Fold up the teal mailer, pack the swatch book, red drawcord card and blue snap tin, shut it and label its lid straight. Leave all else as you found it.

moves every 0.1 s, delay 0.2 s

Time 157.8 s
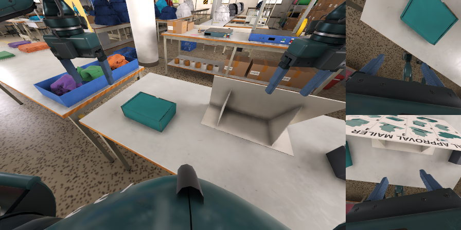C545 R582548321500600500599500490085e620503258 L438548335500600500599500490100e384513287 E506545

B491470519
B492473518
B493475516
B494478514
B494480512
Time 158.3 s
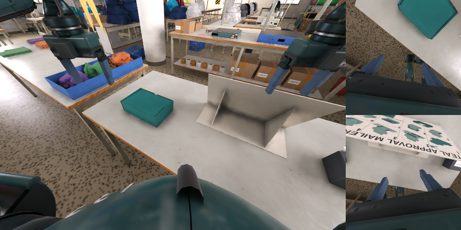C545 R582547321500600500599500490085e622503258 L438548335500600500599500490100e385513285 E506545

B495483511
B496486509
B497490507
B498493505
B499496503
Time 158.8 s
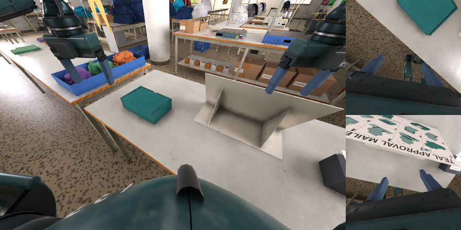C545 R582548321500600500599500490085e621503258 L438548335500600500599500490100e385513285 E506545

hold
hold
hold
hold
hold
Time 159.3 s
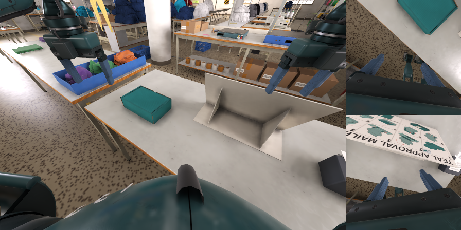C545 R582547321500600500599500490085e622503258 L438548335500600500599500490100e385513285 E506545

E496500
E478500
E449500
E414500
E383500
E361500
E351500
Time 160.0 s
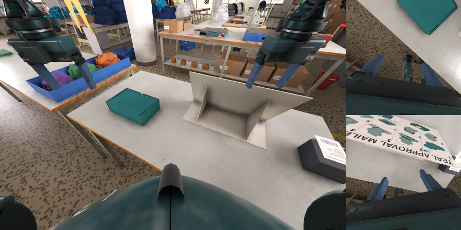C545 R566547333500600500600500506085e615503277 L421548323500600500600500506100e378513266 E496545

E352500
E365500
E389500
E423500
hold
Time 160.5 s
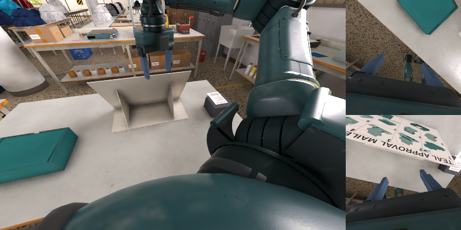C545 R479547350500600500569500572085e553503343 L379548245500600500569500572100e387513173 E454545

hold
hold
hold
hold
hold
